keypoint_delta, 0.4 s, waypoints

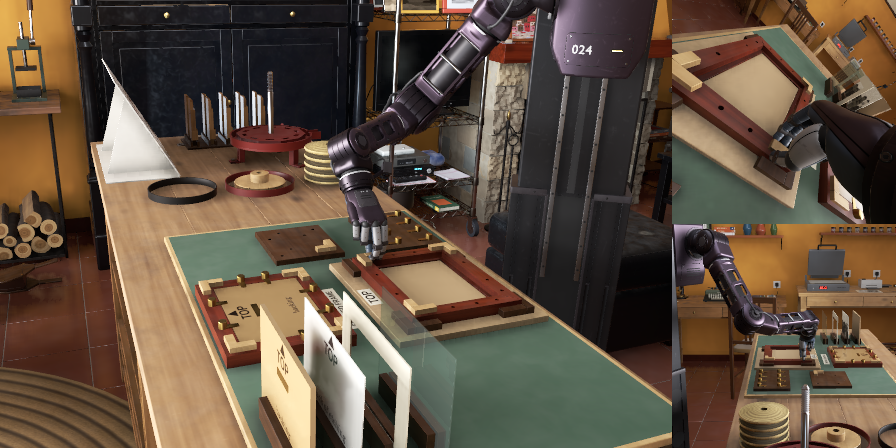R 78 511 1220, 1 100 -2, 35 -2 -94, 13, tips 12 25 105, 20 50 106, 6 51 105, -8 36 47, -18 35 43. Base. Camera 568, 1 35 94, 100 -2 0

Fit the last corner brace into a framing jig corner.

R500500500496501510504500489t500496500i500508500m500506500r500498504l500499504 B500500500
